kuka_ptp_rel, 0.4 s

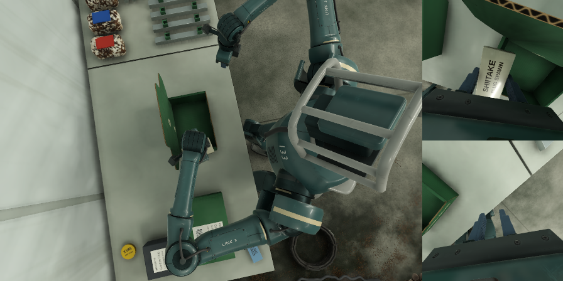R joints 126 58 -121 121 -74 81 -123, 380 -245 962, 0 0 -100, -1 -100 0, 30. L joints 101 38 -94 119 -81 89 -59, 369 114 948, 0 1 -100, 65 -76 -1, 56. Torso joints 336. Base. Camera 294 186 1822, 4 -14 -99, -95 -32 0

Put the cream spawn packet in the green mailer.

R: PTP_REL {A1 -0.01, A2 -0.05, A3 0.01, A4 -0.01, A5 0.01, A6 -0.01, A7 0.03}
L: PTP_REL {A1 -1.51, A2 -8.95, A3 0.62, A4 -10.00, A5 -0.79, A6 0.17, A7 -9.21}
L: GRIP(53.3)
